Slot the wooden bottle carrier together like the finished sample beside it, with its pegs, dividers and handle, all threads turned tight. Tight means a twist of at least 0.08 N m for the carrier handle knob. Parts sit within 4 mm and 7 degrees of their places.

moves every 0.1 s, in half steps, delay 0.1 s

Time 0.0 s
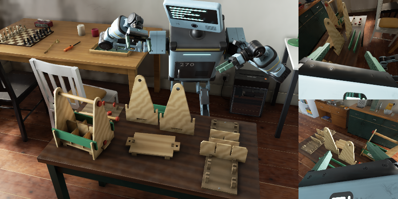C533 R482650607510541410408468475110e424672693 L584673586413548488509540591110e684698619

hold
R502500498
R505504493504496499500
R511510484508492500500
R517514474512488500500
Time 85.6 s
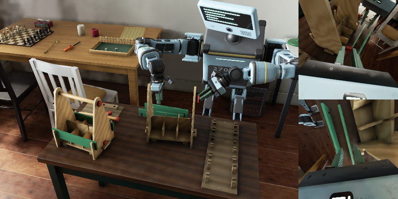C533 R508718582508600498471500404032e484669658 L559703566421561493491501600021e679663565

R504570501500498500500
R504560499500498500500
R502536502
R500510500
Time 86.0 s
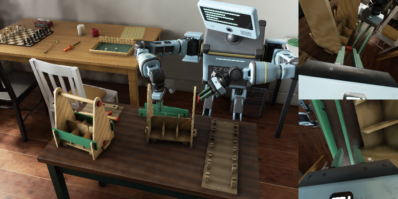C533 R509732582508600498472501404032e483674657 L559703566421561493491501600021e679663565

R500500500
hold
R500502500
R500516500
R500532500
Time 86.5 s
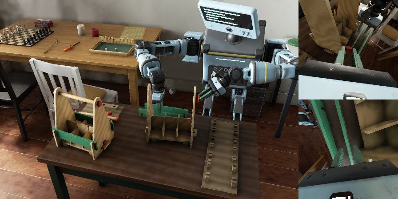C533 R509733582508600498472500404032e483674657 L559703566421561493491501600021e679663565

R500540500
R498540502e500508498
R498536502e501504496
R500526500
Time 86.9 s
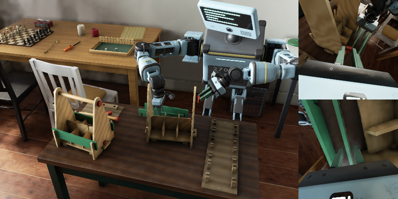C533 R509741582508600498472500404032e483677657 L559703566421561493491501600021e679664565

R500524502
hold
hold
R501522506
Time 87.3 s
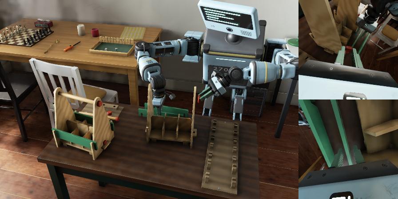C533 R508742582506600495472497404032e483676657 L559703566421561493491501600021e679664565

hold
R501526506
R501530506509500494500
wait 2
R504532507513500491500
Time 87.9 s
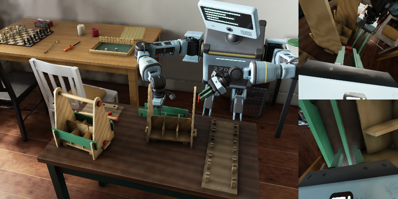C533 R508742582506600494472496404032e483677657 L559703566421561493491501600021e679664565

R504536509
hold
hold
R502526510515500491500
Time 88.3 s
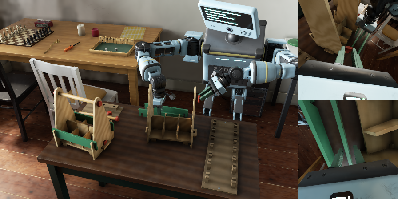C533 R509742581506600494472496404032e483677657 L559703566421561493491501600021e679663565

R502518512516500489500
R502516510
hold
hold
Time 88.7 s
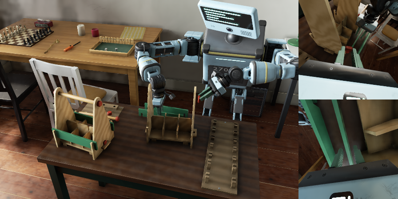C533 R509741582508600498472500404032e483677657 L559703566421561493491501600021e679664565

hold
R501520506509500494468
hold
hold
